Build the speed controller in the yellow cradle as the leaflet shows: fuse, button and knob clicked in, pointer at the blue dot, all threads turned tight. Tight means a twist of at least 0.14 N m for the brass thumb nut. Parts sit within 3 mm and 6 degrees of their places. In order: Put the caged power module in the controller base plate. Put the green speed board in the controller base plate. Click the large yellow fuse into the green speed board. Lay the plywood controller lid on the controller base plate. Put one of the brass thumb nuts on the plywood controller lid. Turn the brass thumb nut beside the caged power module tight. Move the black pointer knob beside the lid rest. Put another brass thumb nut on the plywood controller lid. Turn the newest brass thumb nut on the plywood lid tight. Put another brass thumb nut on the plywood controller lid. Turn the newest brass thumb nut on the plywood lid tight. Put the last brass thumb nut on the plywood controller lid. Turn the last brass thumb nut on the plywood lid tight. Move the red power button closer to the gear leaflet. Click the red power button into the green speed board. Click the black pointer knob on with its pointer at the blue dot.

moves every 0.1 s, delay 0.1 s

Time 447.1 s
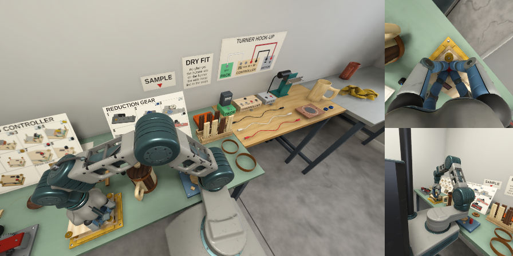C546 R410657287500600500407500463010t500486657i515500657m500515657r485500657e475566304

R500503500t501514492i486501493m504478487r515502492
R500500500t501514493i486501493m505478487r515502492
R500498500t501514493i486501493m505478487r515502492
R500497500t501514493i485501493m505478487r515502492
Rt501514492i485501492m505478487r515502492
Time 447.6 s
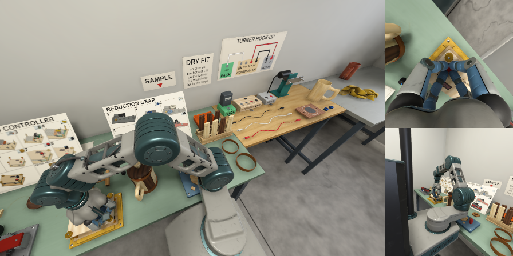C546 R411657287500600500407500463010t500486657i515500657m500515657r485500657e476566304

Rt501514492i485501492m505478487r515502492
Rt501514492i486501492m505478487r515502492
Rt501514492i486501492m505478487r516502491
Rt501507496i493500496m502488494r508501496
Rt500500501i500500501m500499500r500500501
Rt500498500i502500500m500502500r498500500
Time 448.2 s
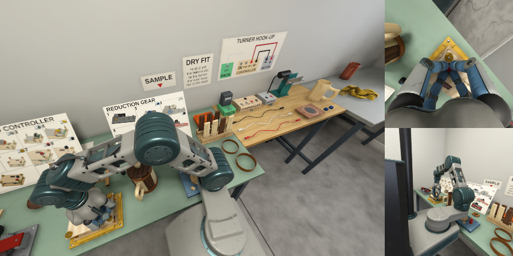C546 R410657287500600500407500463011t500486657i515500657m500515657r485500658e476566304

Rt500496500i504500500m500504500r496500500
Ri504500499m500504499
Rt500497500i503500500m500502500r497500500
Rt500498500m500501500
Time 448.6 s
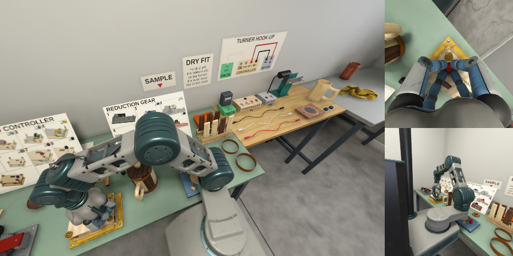C546 R410656287500600500407500463018t500482657i519500657m500519657r481500658e476566304

Rm500501500r499500499
R501498500t500499500
R501494500
R500490500
R500488500
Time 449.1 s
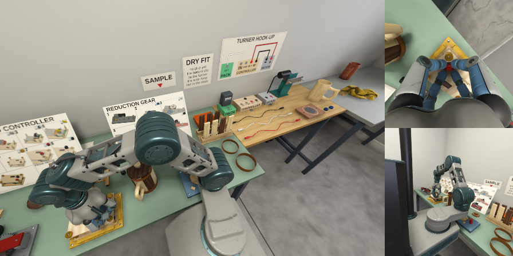C546 R411655287500600500407500463021t500480657i520500658m500520657r480500657e476565304

R500490500
hold
R500499500
hold
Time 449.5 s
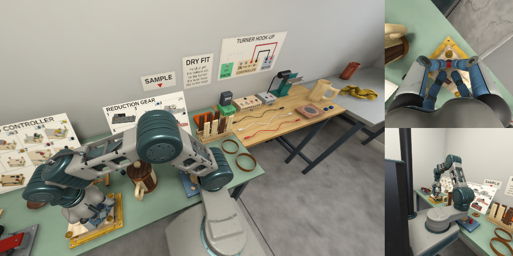C546 R411651287500600500407500463021t500480657i520500658m500520657r480500657e477564304

hold
R497495502t500493500i507500500m500507500r493500500
R492490505500499500500
R483488513500496500500
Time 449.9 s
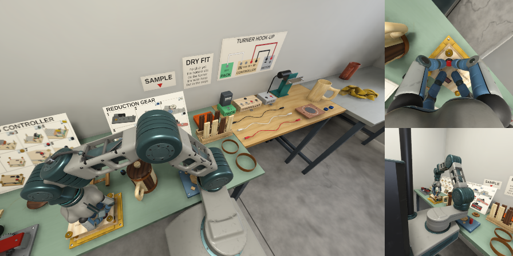C546 R410650287500600500407500463028t500476657i523500658m500523657r477500657e477564304

R476488522500491500500
R474490531500481500500
R477493536501472500500
R483495536501467501500
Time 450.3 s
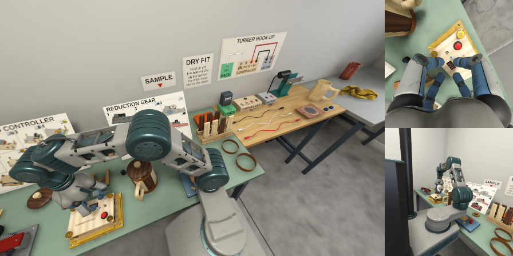C546 R400645298501600500417500445035t500473657i527500658m500527657r473500657e471566307

R488497534500465501500
R494499533500465500500
R497502533501465500500
R501504534501465501500
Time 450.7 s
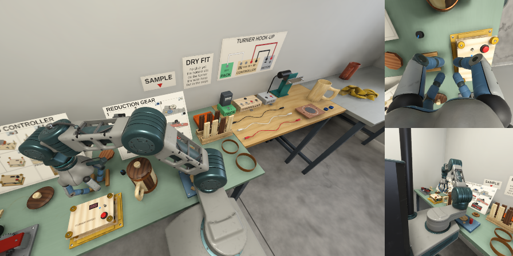C546 R396645312501600500454500411035t500473657i527500658m500527657r473500657e467568312

R506505536500466501500e506506516
R513508540500468500500
R519512541500471500500
R523513536500481500500
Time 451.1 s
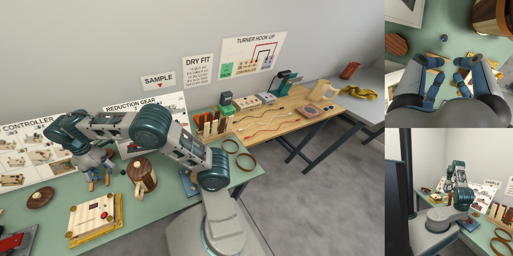C546 R399647328500600500501500400035t500473657i527500658m500527657r473500657e469570319

R523513527501492500500
R515513515501498501500
R506513505
R501508501500500500500
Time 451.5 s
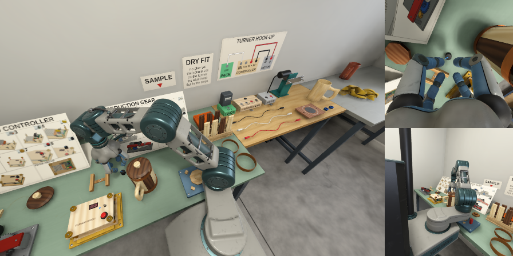C546 R407653338500600500514500401035t500473657i527500658m500527657r473500657e475570324

R500503500
hold
hold
hold
R500506501
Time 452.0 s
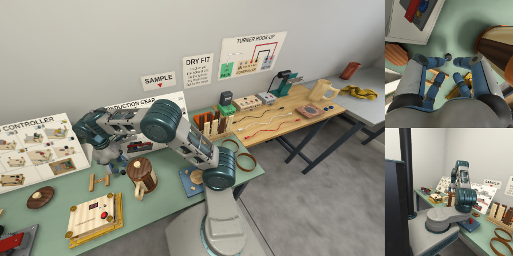C546 R407655338500600500513500401035t500473657i527500658m500527657r473500657e475570324

R500513502
R500520502
R500524501
R500525500
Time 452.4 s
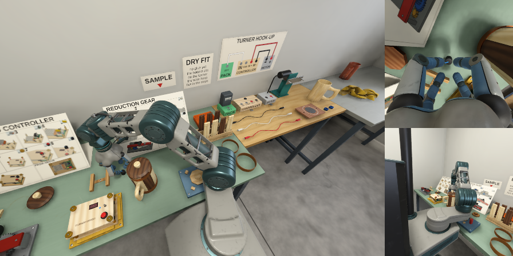C546 R407661338500600500513500401035t500473657i527500658m500527657r473500657e474572324

R500523500
R500518500
R500512500
R500506500
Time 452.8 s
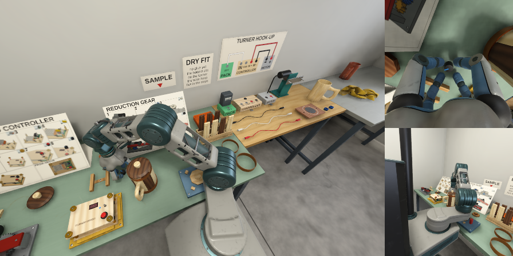C546 R407670338500600500513500401035t500473657i527500658m500527657r473500657e471575325

hold
R500500500
hold
Rt500505500i495500500m500495500r504500500
hold
Rt500505500i495500500r504500500
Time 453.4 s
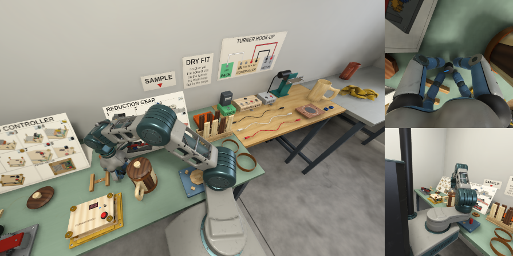C546 R407671338500600500513500401031t500475657i525500658m500525657r475500657e471576325

Rt500505500i495500500m500495500r504500500
Rt500505500i495500500m500495500r504500500
Rt500505500i495500500m500495500r504500500
Rt500505500i494500500m500495500r504500500
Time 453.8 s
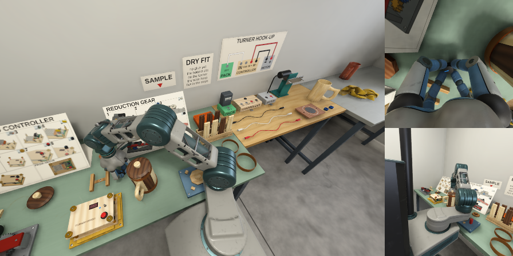C546 R407671338500600500513500401020t500481658i519500658m500520658r479500657e471576325

Rt500500499i499500500m500500499r504500501
Rt500505498i493500497m500493497r505500498
Rt500512493i482500490m500482490r516500491
Rt500518490i473500483m500473484r524500484
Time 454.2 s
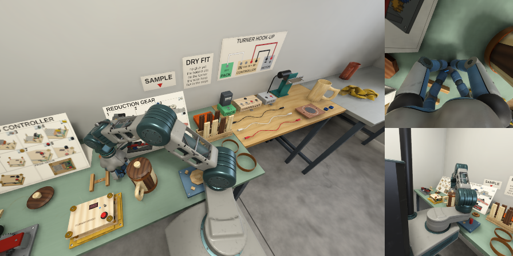C546 R407671338500600500513500401018t500482658i518500658m500519658r481500658e471576325

Rt500514492i478500487m500478488r520500488
hold
Rt500513494i479500488r519500490
hold
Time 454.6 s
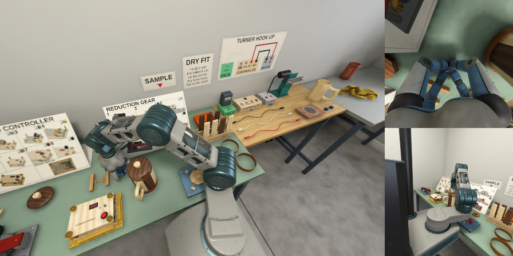C546 R407671338500600500513500401015t500484657i517500657m500518657r482500657e471576325

hold
R500494500
R499487500
R495479497
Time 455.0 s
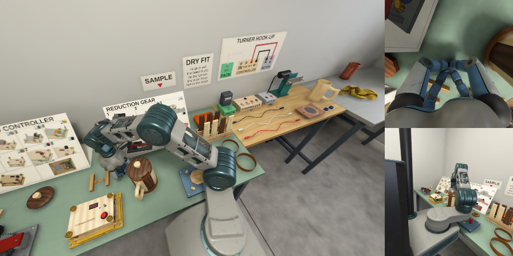C546 R406669338500600500513500401015t500484657i517500657m500518657r482500657e471575325

R490475493
R484470486500498500500
R480467480500495499500t500514493i478500487m500478488r520500489
R479464474500490499500t500513493i479500488m500479489r519500489
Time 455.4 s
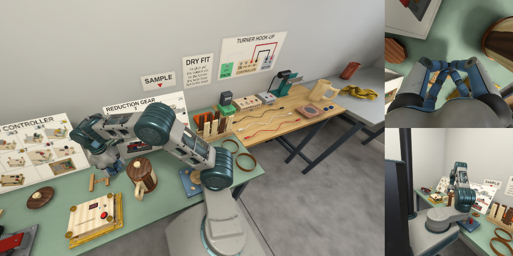C546 R401658334500600500515500401015t500484657i517500657m500518657r482500657e471573323

R481465469500486500500t500515492i476500486m500476487r522500487
R487470468500483500500t500517490i473500483m500474484r524500485
R493476470500482500500t500515492i475500485m500476486r522500487e496499488
R497481471500481500500t500517491i474500483m500474484r524500485
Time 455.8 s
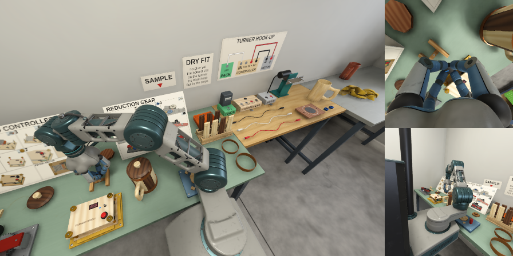C546 R395644322500600500536500407015t500484657i517500657m500518657r482500656e466570317

R501484471500481500500t500514493i476500486m500476487r521500488
R506488469500481500500t500513494i479500488m500479489r519500490
R511491468500482500500t500515493i476500486m500476487r522500488
R518494468499484500500t500513493i479500488m500479488r519500489
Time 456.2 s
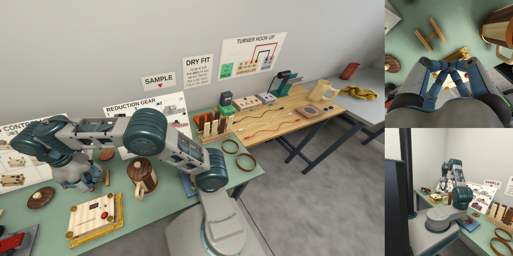C546 R396638309500600500560501420015t500484657i517500657m500518657r482500657e468569312

R524498469499487500500
R525503475500492500500t500514492i478500487m500478487r520500488
R523506482t500513493i479500488m500479488r519500489
R514509491
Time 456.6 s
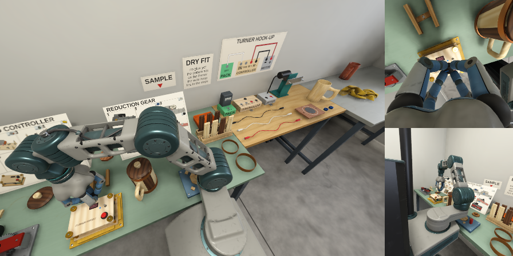C546 R405638297499600500572501431015t500484657i517500657m500518657r482500657e475565308

R505510498
R500507500499500499500
hold
hold
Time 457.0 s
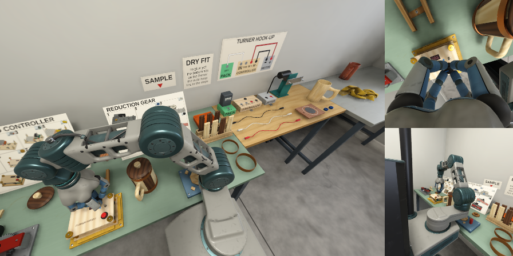C546 R408642296500600500572500431015t500484657i517500657m500518657r482500657e478564308

hold
hold
R500506500500501500500
R500513500500502500500
R500519500
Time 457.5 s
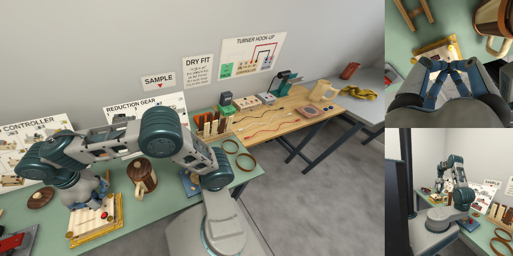C546 R408642296500600500572500430015t500484657i517500657m500518657r482500657e478564308

R500520500
R500517500
R501513500
R501508500
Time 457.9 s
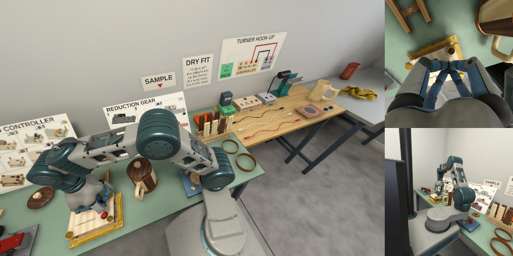C546 R407650296500600500571500429015t500484657i517500657m500518657r482500657e476566308

R500505500
R500504500
R500503500
R500502500
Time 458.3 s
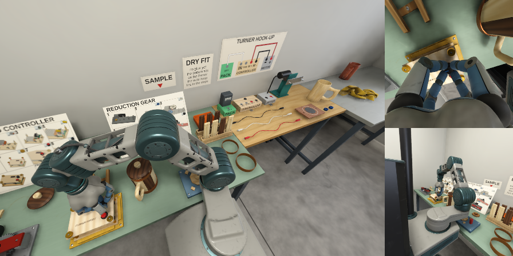C546 R408653296500600500571500430015t500484657i517500657m500518657r482500657e476567307

hold
hold
hold
R500501500
R500504500
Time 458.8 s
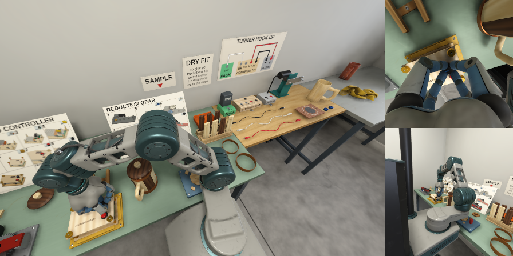C546 R408654296500600500571500430015t500484657i517500657m500518657r482500657e475567307

R500505500
R500505500
R501504500
R501506500i477501486m501478487r521501488
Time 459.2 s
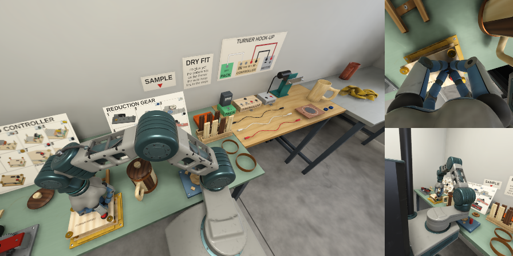C546 R407655296500600500571500429015t500484657i517500657m500518657r482500657e475567307

R500507500t500515492i475501484m501475485r523501486
R500509500t500517491i472501482m501472483r526501484
Rt500518490i471501481m501471482r527501482
R500507501t500519489r527500483
